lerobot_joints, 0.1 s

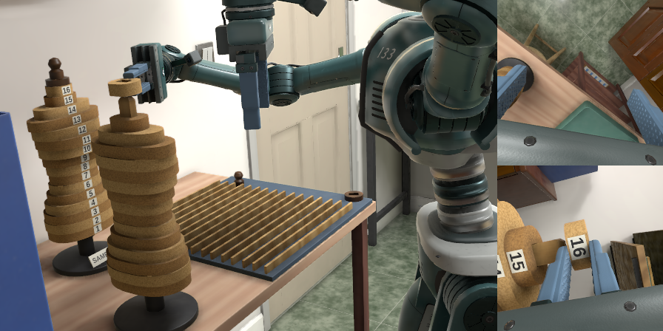R joints 74 21 -57 72 135 -48 29, 574 60 466, 7 100 -1, 0 1 100, 21. L joints -2 120 32 114 -50 100 -143, 316 327 468, 0 0 -100, 0 100 0, 110. Torso joints 490. Base. Camera 214 1140 654, 14 -94 -31, -99 -12 -8
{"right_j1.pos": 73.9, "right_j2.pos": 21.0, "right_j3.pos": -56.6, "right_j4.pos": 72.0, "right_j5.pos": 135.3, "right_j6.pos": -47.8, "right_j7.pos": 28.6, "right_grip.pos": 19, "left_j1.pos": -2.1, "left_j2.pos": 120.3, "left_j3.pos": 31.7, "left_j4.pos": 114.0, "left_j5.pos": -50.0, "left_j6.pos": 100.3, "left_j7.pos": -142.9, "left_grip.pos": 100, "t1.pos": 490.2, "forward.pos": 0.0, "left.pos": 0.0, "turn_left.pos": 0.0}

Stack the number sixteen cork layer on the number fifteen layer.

{"right_j1.pos": 73.1, "right_j2.pos": 21.0, "right_j3.pos": -56.5, "right_j4.pos": 72.1, "right_j5.pos": 135.1, "right_j6.pos": -47.8, "right_j7.pos": 28.0, "right_grip.pos": 0, "left_j1.pos": -2.1, "left_j2.pos": 120.3, "left_j3.pos": 31.7, "left_j4.pos": 114.0, "left_j5.pos": -50.0, "left_j6.pos": 100.3, "left_j7.pos": -142.9, "left_grip.pos": 100, "t1.pos": 490.2, "forward.pos": 0.0, "left.pos": 0.0, "turn_left.pos": 0.0}
